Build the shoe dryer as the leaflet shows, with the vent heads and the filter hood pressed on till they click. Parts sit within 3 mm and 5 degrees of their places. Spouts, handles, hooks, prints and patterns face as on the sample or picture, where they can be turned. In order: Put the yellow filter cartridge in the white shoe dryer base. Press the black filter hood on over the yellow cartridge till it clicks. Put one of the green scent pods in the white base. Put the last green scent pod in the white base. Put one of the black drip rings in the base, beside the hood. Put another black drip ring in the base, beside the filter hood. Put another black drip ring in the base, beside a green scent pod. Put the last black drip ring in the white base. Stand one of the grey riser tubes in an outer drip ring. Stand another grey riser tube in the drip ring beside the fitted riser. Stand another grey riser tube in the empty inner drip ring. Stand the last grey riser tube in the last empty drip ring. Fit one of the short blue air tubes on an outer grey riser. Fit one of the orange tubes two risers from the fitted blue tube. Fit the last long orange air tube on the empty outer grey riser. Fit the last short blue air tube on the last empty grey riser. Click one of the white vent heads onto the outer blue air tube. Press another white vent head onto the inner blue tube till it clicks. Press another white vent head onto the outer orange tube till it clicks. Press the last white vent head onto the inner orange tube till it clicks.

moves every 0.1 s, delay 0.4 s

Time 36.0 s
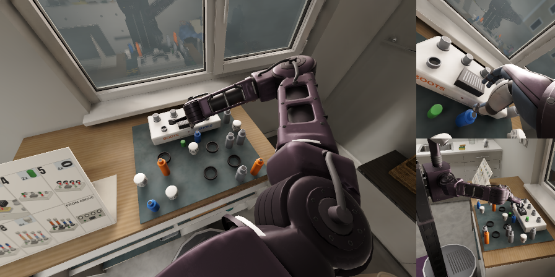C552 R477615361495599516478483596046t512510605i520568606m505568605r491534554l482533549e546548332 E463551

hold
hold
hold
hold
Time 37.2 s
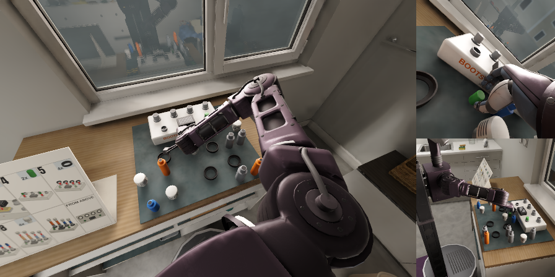C552 R470634353494598520472479594033t512516605i520560606m505561605r491534556l482532550e537558333 E463551

Rt500506500i500494500m500495500
Rt500506500i500494500m500495500
Rt500501499i500499499m500495500
Rt501504499i499497499m500499500
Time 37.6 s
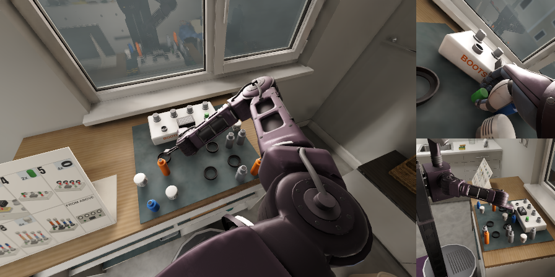C552 R470634353494598520472479594022t512521605i520554606m505555605r491534556l482532550e537559333 E463551

Rt501510497i499495498m500498498r500500499l500500499
Rt502515496i499493498m500497497r500500497l500500498
Rt501511497i499494498m500497498l501500498
R501501497t501510498l501500498
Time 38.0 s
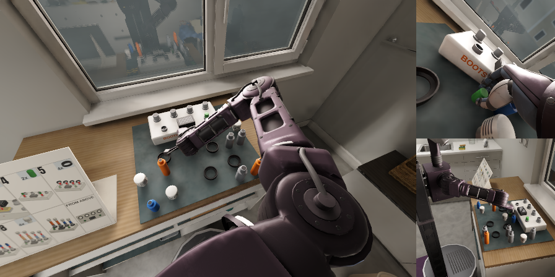C552 R470634353494598520471479594018t512521605i520552606m505552606r491534556l482532550e537559333 E463551

Rm500496499r500500498l501500498
Rr500500498
R500501498t502511497r500500498l500500498
Rr500500498l500500498
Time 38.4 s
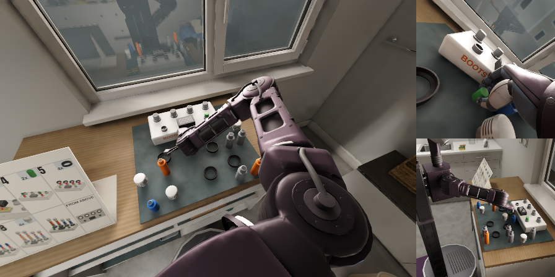C552 R470634353494598520471479594016t512523604i521551605m505552605r491534553l483533548e537559333 E463551

Rr500500498
R500494498i498493498r500500498l500501498
R499484498e498490501
R496470500501499500500e501480502
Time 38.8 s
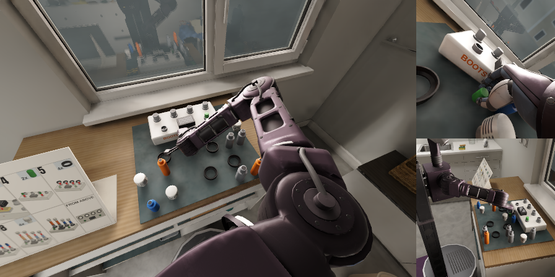C552 R470635353494598520472479594016t512523605i521551605m505552605r492533551l482533546e537559333 E463551

R490458503500498500500i499493498r500501499l500501499
R481454509500498499500
R471457515500497499500
R462469519500496500500t502512497r500501499l500501499
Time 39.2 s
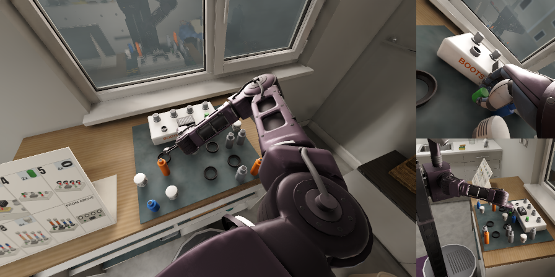C552 R469627353494598520471479593016t512523604i520551606m505552605r492533549l482534544e537555333 E463551

R457483522500496500500m500495498e465494501
R463498519t502513497r500501499e464501500
R475509512i498492498r500501499e471510500
R489513504e482514500
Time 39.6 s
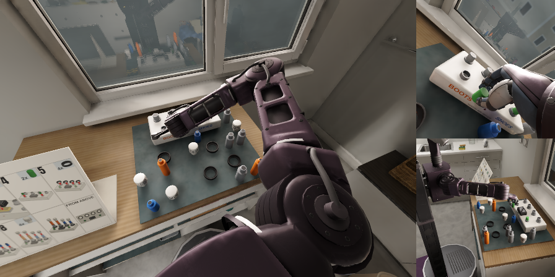C552 R459613359493598520467479592016t512523604i521551606m505552605r492534548l482535543e533546333 E463551

R497509500e491511499
R500504498e494507499
Re496505500
hold
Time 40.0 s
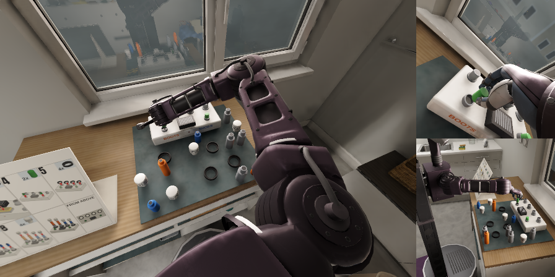C552 R449615365493598519465480592016t512524605i520551606m506552605r492536547l482535543e524548333 E463551

hold
R500502497499500501500
R500502497497500502500
R500502497497500502500
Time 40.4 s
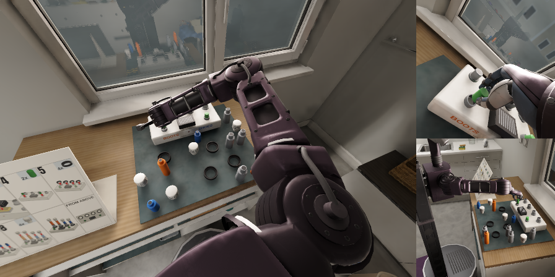C552 R448615365493598520465479591016t512523605i520551606m505552605r492536547l482535543e523548333 E463551

R500503497497500501500
R500504497498500501500
R500506497
R500507498
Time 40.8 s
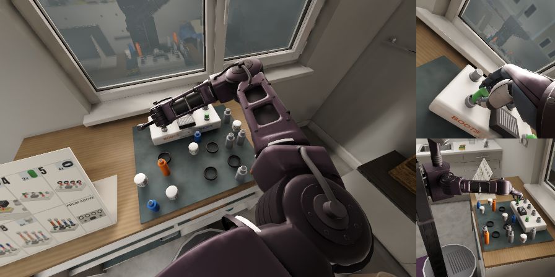C552 R448616365491598517466481592016t512523605i520551606m506552605r492536547l482535543e524548333 E463551

R500509498
R500510497
R501510497
hold
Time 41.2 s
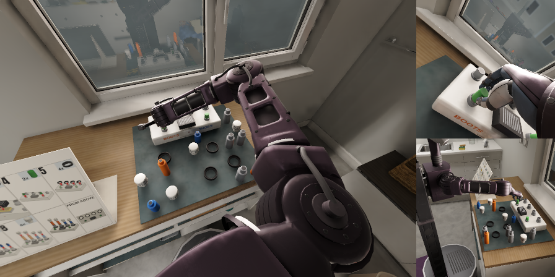C552 R448618365490598515466482592016t512523605i520551606m506552605r492536547l482535543e524550333 E463551

hold
R500502497
hold
hold
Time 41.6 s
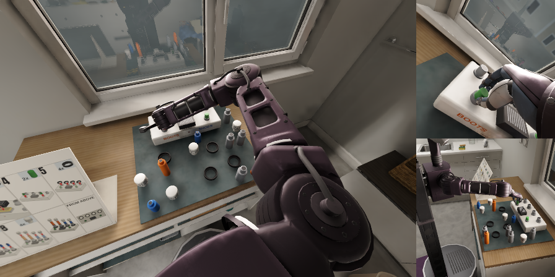C552 R448621365490598515466482592016t512523605i520551606m505552605r492536547l482535543e524552333 E463551

Rt501507498i499496498m500497499
R501501497t501500500i500499500m500499500
R501500497t500498500i500502500m500502500
R500497497t500496500i500504500m500504500
R500489497500499499500t500491500i500513499m500511500r500500501l500500501e496494500
R500480494500497499500t500480499i499524499m500522500r500498505l501497503
R502477481499494498500t500472499i500530499m500530500r500499504l500499504
R503481466497491496500t500479499m500522500l501498503
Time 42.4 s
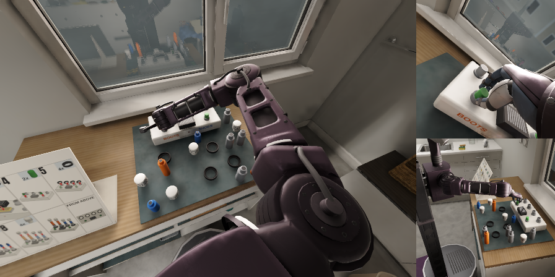C552 R448621365490598515466482592019t512521605i520553606m506553605r492536547l482535543e524551333 E463551

R503493458496487495500t500489499i500510499r500500502l500500504
R502506457495484494500e501499500
R502517459495483494500r500500502e497504500
R502524461495483494500l500500501e496509500
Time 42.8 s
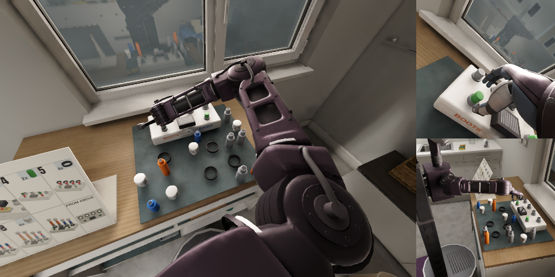C552 R449613361491599514461484590070t512498605i520581606m506580606r492534551l482533546e526545333 E463551

R502530465495485496500r500500502e495515501
R503534468495488497500
R502531477496492498500r500500502l501500501
R501526486498495498500
